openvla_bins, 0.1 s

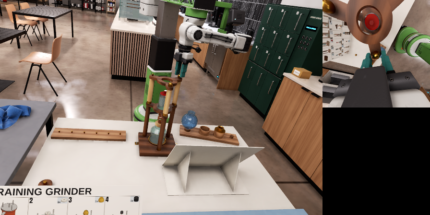R 101 -182 1168, -14 88 46, -61 -44 66, 30. Base. Camera 818, 15 -87 -47

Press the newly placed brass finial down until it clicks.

129 125 127 128 128 128 82 128 128 128
